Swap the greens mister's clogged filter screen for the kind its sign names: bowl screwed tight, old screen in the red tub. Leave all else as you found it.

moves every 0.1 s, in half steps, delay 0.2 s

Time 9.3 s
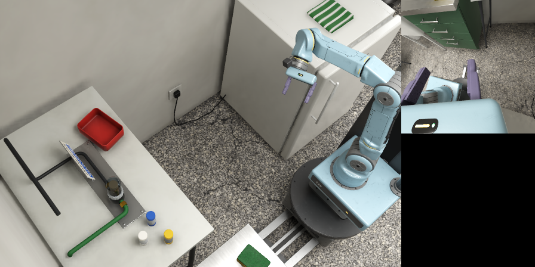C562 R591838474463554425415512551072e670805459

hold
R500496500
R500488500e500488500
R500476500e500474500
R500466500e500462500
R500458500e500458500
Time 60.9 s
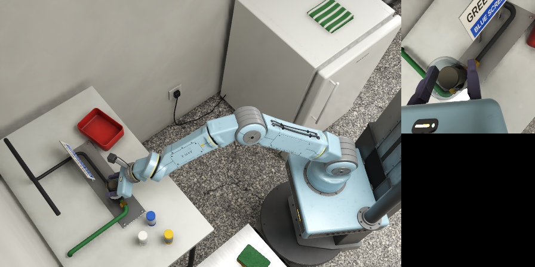C562 R437872405421561501501500600054e550809424

R491494488498458499500
R491492488497458501500
R492490486497458501500
R492490486497456501500
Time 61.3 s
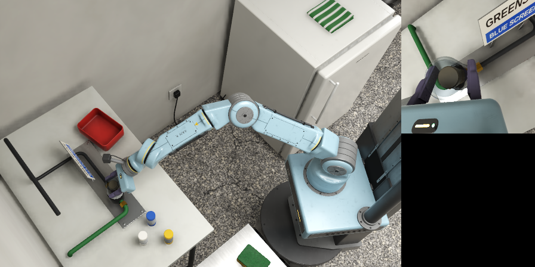C562 R435872404426562476469499595054e547818444

R492488485496452503500
R493486483496452503500
R496486486495458502500
R497486489495470502500
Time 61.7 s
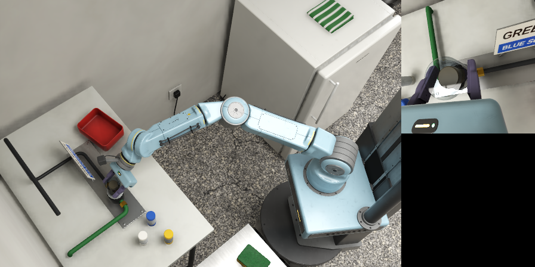C562 R434871401439563453438499579054e543838453

R499488493495486502500
hold
hold
R498490499495500502513
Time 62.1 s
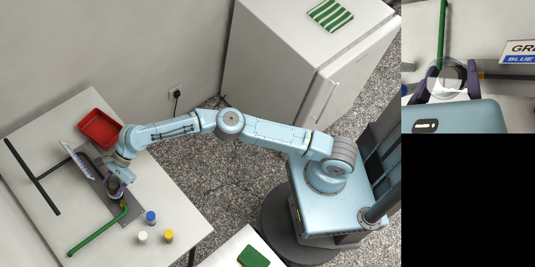C562 R434871400448563442425499566054e539847447

R497494501495502502500
R500500504498512499500
R499506511501524498500
R500502516500538500500
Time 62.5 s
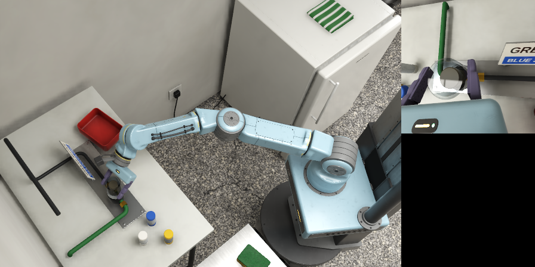C562 R433870400447561442426500567067e539847447

R502504517500550500500
R508504515500550500500
R508502514500544500500
R509502512500542500500
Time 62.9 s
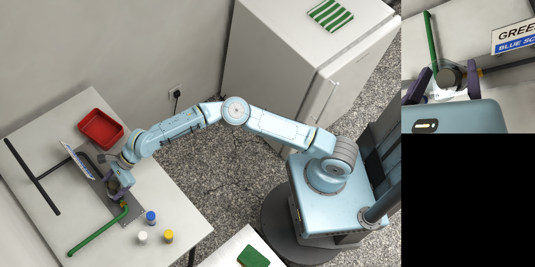C562 R433872403432562460449500586067e543837453

R508500511500542500500
R510498507500540500500
R510500510500542500500
R513500509500544500500
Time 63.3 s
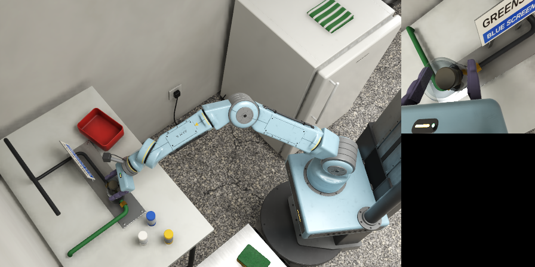C562 R435872405423562483478500597067e547819444

R513498509500548500500
R514500508500552500500
R516500504502556501500
R517500502502556501500
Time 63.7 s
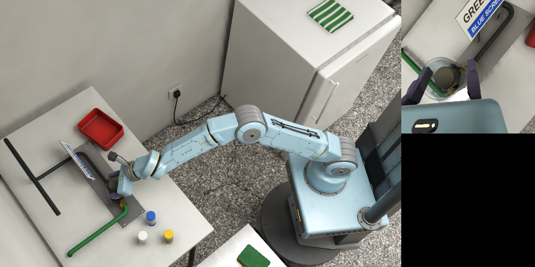C562 R438872408422562508511501599067e550809425

R518502501501556498500
R519504499501556498500
R519504494501556498500
R517502493501556498500
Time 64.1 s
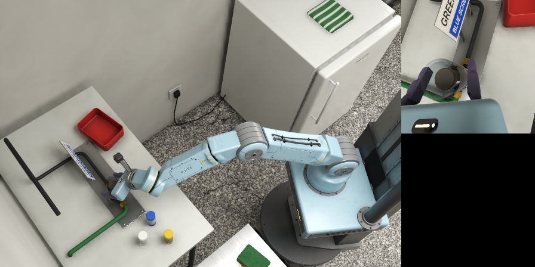C562 R442871409431561539550501587067e550810411

R514504492501552498500
R510504490501540498500
R505504491500528500460
R502502496500516500460
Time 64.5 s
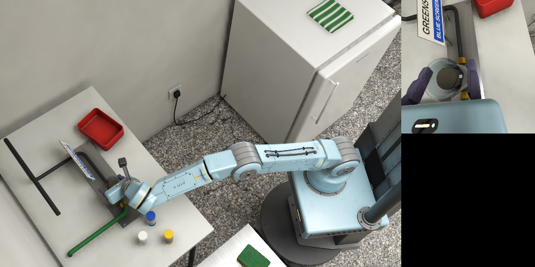C562 R445871407451561562579500562067e546823400

R501502498501506498460
R500500500500500500460
R500500500500498500490
R500500500500500500490
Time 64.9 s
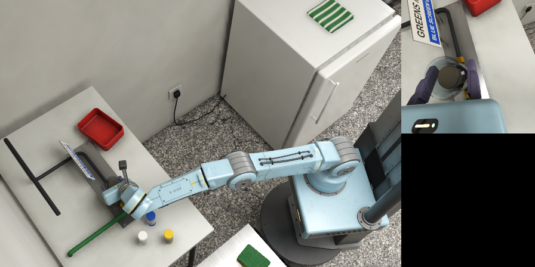C562 R445872406458561567585500553054e544833397

R500500500500496500490
R497500501500486500500e505466521
R492500502500472500500
R487498502500458500500
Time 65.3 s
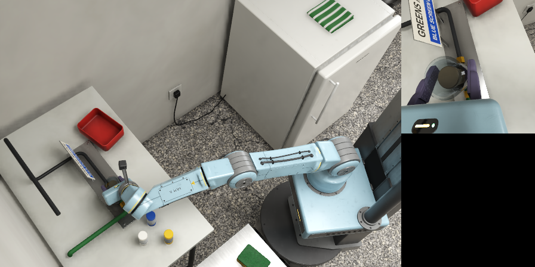C562 R445872406456561566583500555053e544832397

R485498503498448499500
R485498503498446499500
R484496500498446499500
R483496498499446497500
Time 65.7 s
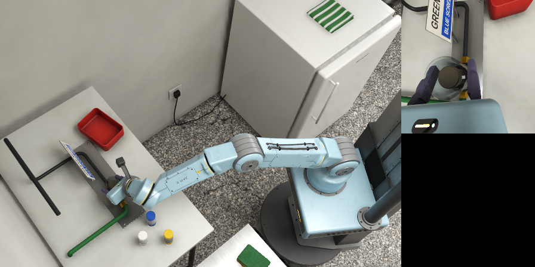C562 R442872407437561549561500579053e547818405

R484496496499444497500
R485494494499444497500
R485494494499446497500
R486494492500448500500
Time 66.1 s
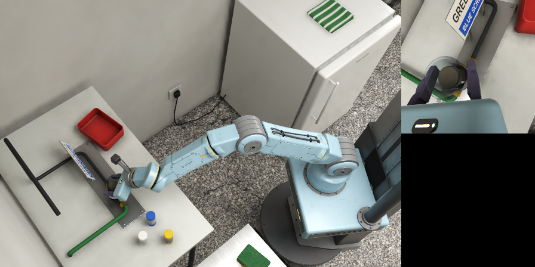C562 R439872406423561520525500597053e550810416

R487494491500450500500
R490494490500454500500
R490492490500458500500
R491492488500460500500
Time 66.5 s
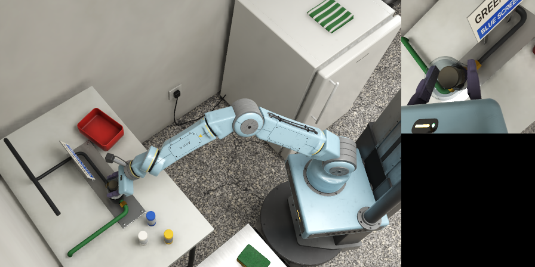C562 R436872405422562490487500599053e549811432

R491490488499458502500
R493488487499458502500
R492488485497454501500
R493486483496450503500
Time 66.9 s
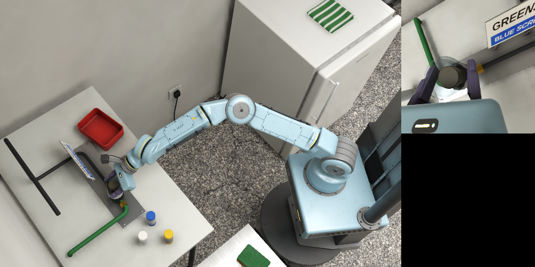C562 R435872403429563467458499591053e545826450

R494486485496454503500
R496486486496464503500
R498486492496478503500
hold
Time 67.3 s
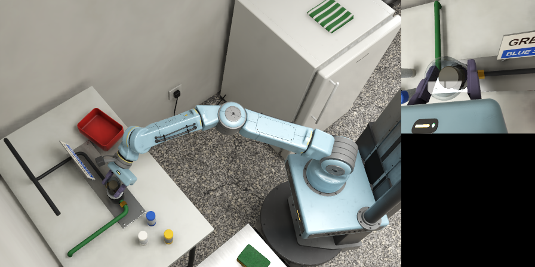C562 R434871400445563446429499571053e541844451

R499486497
hold
R499486497495500502514
R498488499
R500494500
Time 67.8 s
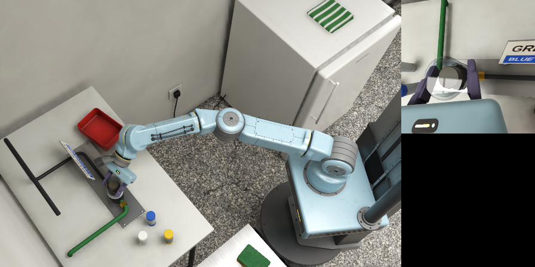C562 R434871400448563442425499566053e539847447

R498506504500508500500
R498508508501520498500
R500502513501534498500
R501504519500546500500
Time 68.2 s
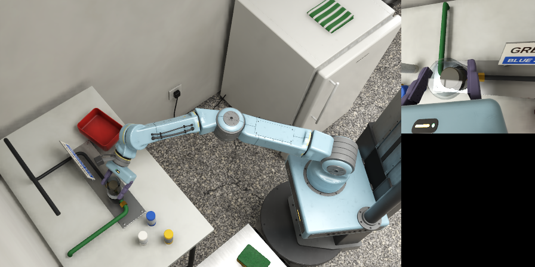C562 R433870400447561442426500567067e539847447

R506504519500550500500
R508502514500546500500
R509500509500544500500
R509500509500542500500
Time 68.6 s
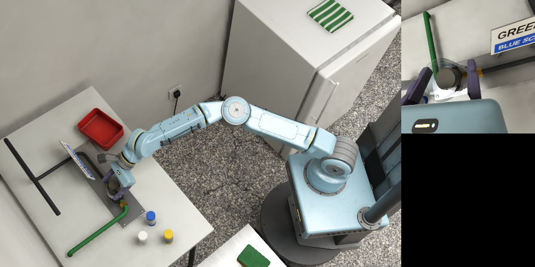C562 R433871403432562461450500587067e543835453

R509500512500540500500
R511500513500542500500
R512500511500544500500
R511498508500548500500
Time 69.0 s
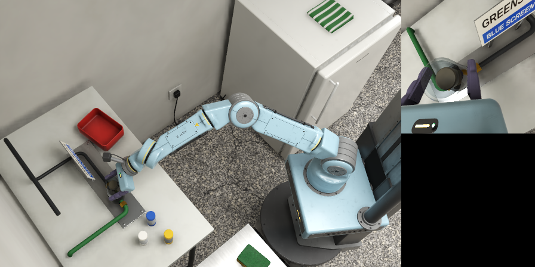C562 R436872405423561483478500598067e547817442

R514500508501552498500
R515500506503554499500
R518500505502556501500
R518502501500556500500
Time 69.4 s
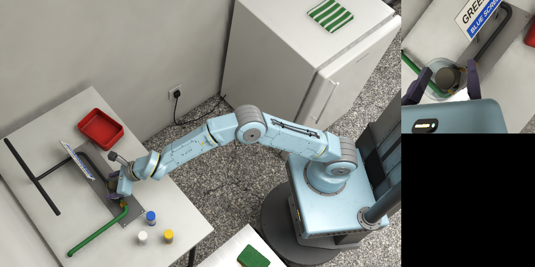C562 R438871407422562510513501599067e550809423

R519504499501556498500
R520504497501556498500
R517504493501556498500
R514506492501556498500
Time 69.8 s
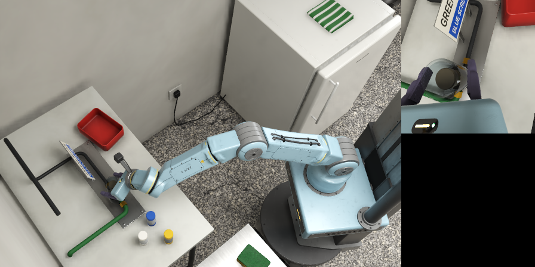C562 R442871408432561540551500586067e550812410

R510506490501546498500
R509504491501532498460
R505502496500518500460
R498504499500506500460
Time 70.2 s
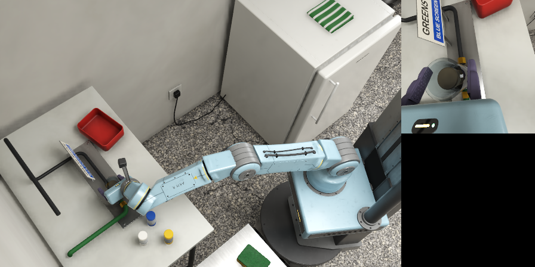C562 R445871407454561564581500558067e545829398

R496500500500490500460
R492500502500478500490
R489500503500464500490
R486498504498452499490
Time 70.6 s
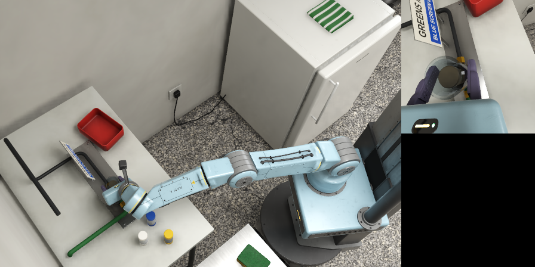C562 R445871406455561565583501556054e544830398

R483498502499444497500
R483498502499444497500
R482496499498446499500
R483496498500446500500
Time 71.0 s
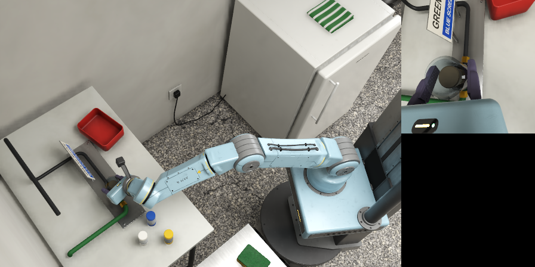C562 R442871407436561547560500580053e548816405

R484496496498444499500
R483496493499444497500
R486496492499448497500
R487494491498452499500
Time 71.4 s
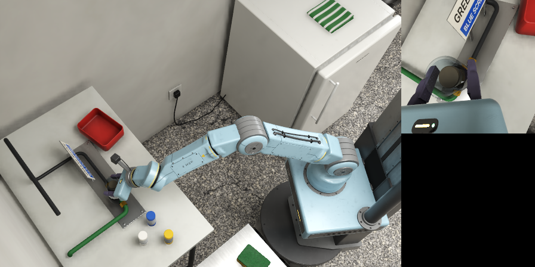C562 R439871406423561518523500597053e550809417

R487494491500454500500
R490494490498456499500
R491492488497458501500
R491492488497458501500
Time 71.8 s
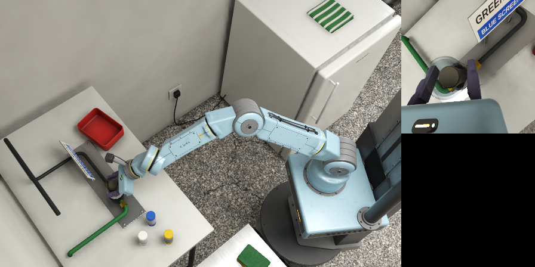C562 R436871405422562489486499599053e549812435

R492490486496458503500
R492488486496456503500
R492488485496450503500
R493486483495452502500
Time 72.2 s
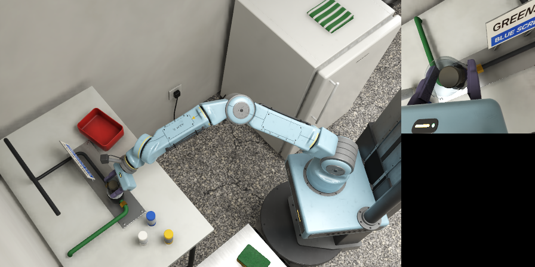C562 R435871403430563467456499590053e545828451

R496486486495460502500
R497486489495472502500
hold
R499488497495498502500
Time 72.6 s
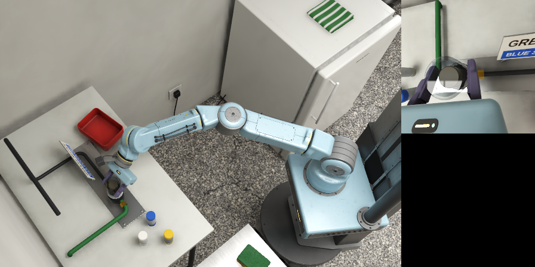C562 R434871400445563445429499570053e540845449

R499488497
hold
R499488497495502502514
R498492499
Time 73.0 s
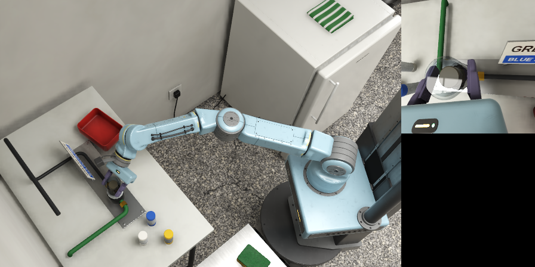C562 R434871400448563442425499566053e539847446

R499500502498504499500
R499504506498516499500
R498504512500530500500
R501504519500544500500
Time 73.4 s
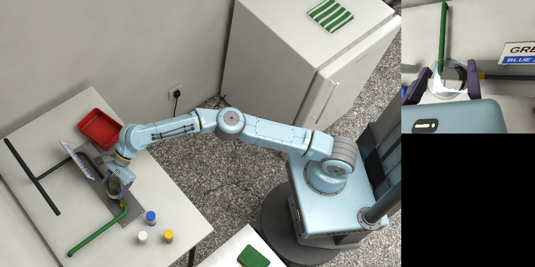C562 R433870400446562443427500568068e539846447

R504504518500550500500
R507502517500548500500
R509500512500542500500
R509500509500540500500
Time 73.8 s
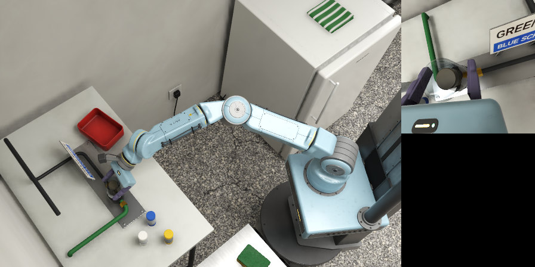C562 R434871403431562463452499588068e543835453

R509500509500542500500
R509500509500542500500
R510498510500542500500
R512500511500546500500
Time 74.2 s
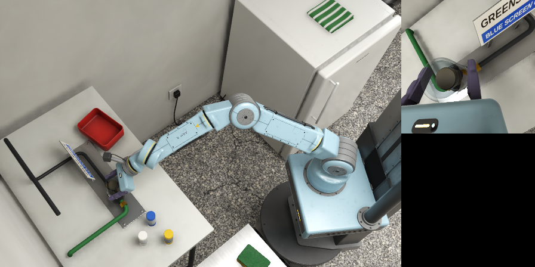C562 R436871405423561485480500598068e547817442

R514500508500550500500
R515498506500552500500
R518500505501556498500
R519502503501560498500
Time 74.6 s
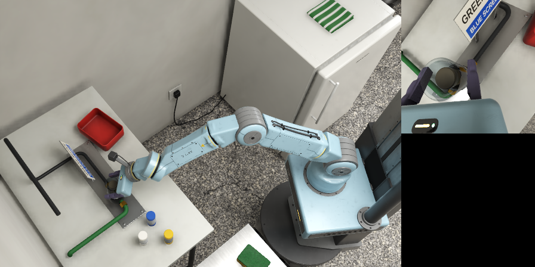C562 R438871407422561511514501599068e550808423

R519504499501558498500
R518504496501558498500
R515502492503556499500
R512504491501546498500
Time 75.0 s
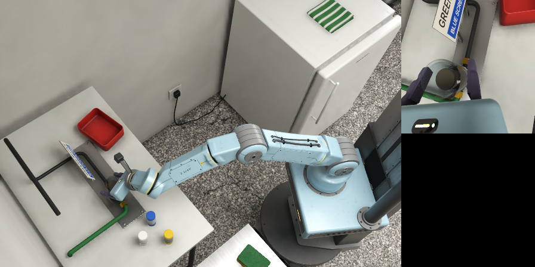C562 R442871408433562542554501584068e550811409

R509506491501532498460
R505504496500518500460
R500504496500504500460
R496500500500488500460
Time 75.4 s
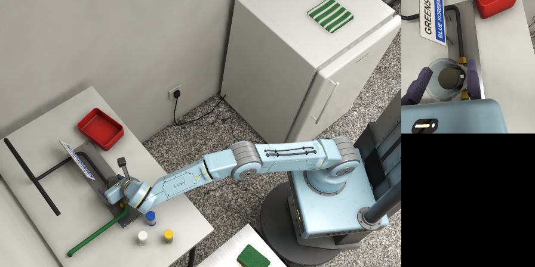C562 R444871407449561560576500564064e546822401

R492500502501474498490
R487500502501458498490
R483500502500448500490
R484498500499444497500
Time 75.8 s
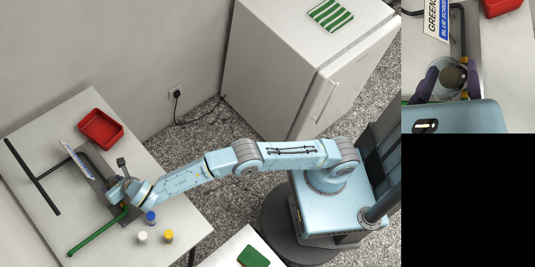C562 R443871407442561554568500573054e547820402

R483498498499444497500
R484498496500444500500
R484496496500446500500
R485496494501446498500
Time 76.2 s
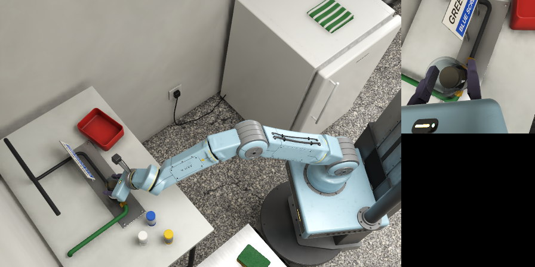C562 R440871407425561526533500595054e550810412

R486496492501446498500
R487496491500450500500
R490494490500456500500
R491494488500458500500
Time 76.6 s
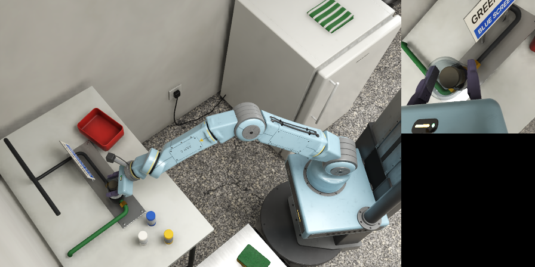C562 R437871405422562495493500600054e550809428

R491492488499458502500
R492490489499458502500
R492490489497462501500
R494492490497466501500
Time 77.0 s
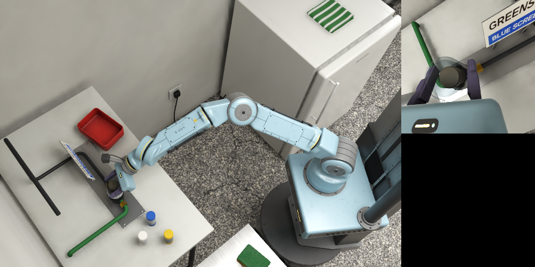C562 R435871403427562472463499593054e546822447

R495502497499478502500
R500500500
hold
hold
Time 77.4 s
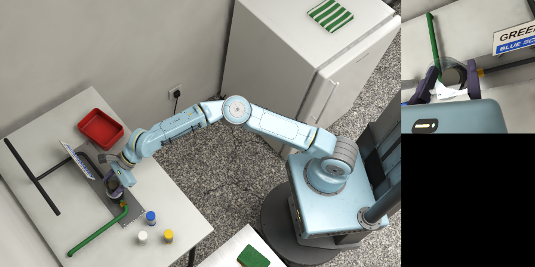C562 R434869402434561457445499583054e543835453

R500498500
R500484500
R499466502498504499500
R500438504498512499500
R505416507501520498500
